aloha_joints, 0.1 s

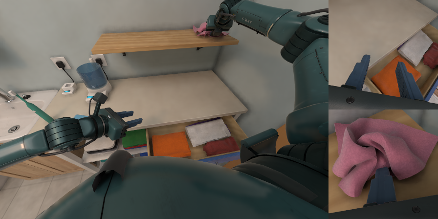R joints 108 50 -106 54 -110 51 39, 700 -535 1218, 71 -36 -60, -45 -89 1, 0. L joints 65 47 -83 133 -139 41 35, 388 -6 1055, 41 -74 -53, -88 -47 -1, 45. Torso joints 472. Base. Head -20 49. Camera 102 -26 1398, 62 -23 -75, -34 -94 0
[1.139, 0.829, -1.444, 2.325, -2.432, 0.722, 0.612, 0.40, 1.890, 0.875, -1.843, 0.942, -1.928, 0.892, 0.674, 0.00, 0.472, 0.000, 0.000, 0.000, -0.350, 0.849]

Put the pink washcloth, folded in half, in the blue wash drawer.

[1.140, 0.826, -1.445, 2.321, -2.430, 0.722, 0.611, 0.40, 1.880, 0.869, -1.844, 0.929, -1.919, 0.890, 0.666, 0.00, 0.472, 0.000, 0.000, 0.000, -0.350, 0.848]
